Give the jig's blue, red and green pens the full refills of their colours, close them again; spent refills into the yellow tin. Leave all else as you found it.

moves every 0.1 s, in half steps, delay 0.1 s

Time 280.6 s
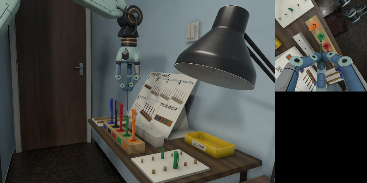C508 R493521440500600500418500557000t500492646i508504646m493504646e419439400

R499510498
R500512500
R500510500
R500506500
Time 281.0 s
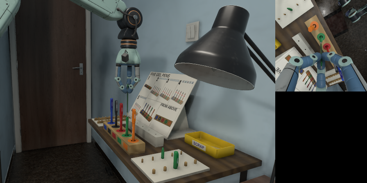C508 R493523439500600500418500557000t500492646i508504646m493504646e419439400

hold
hold
R500530500
R501560497
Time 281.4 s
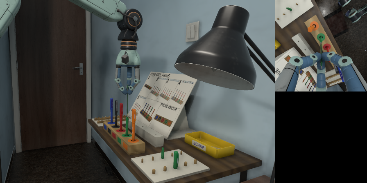C508 R493524439500600500418500557000t500492646i508504646m493504646e419440400

R501574497
R501574497
R500566496t500505497m508496495
R500554496t500504498i495497497m506497497
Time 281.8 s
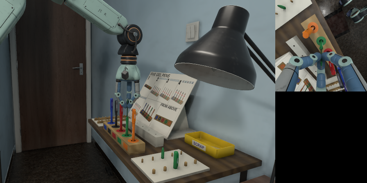C508 R493539439500600500418500557000t500492646i508504646m493504646e423442402

R499532498t500501499i498499499m502499499
Rt500499500i501501500m499500500
Rt500497500i503502500m497502500
Rt500495500i504503500m496503500
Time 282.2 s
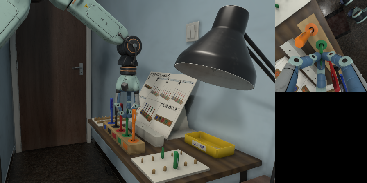C508 R493546439500600500418500557002t500491646i508505647m492504647e425444403

Rt500494500i505503500m494504500
hold
R500500500m497501500
hold
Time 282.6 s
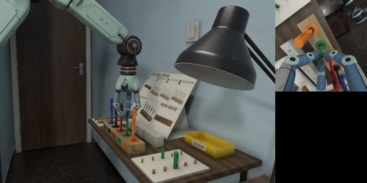C508 R493546439500600500418500557014t500485646i513508646m487508646e425444403

hold
R500468500
R503436498500498500500
R516428485500490500500
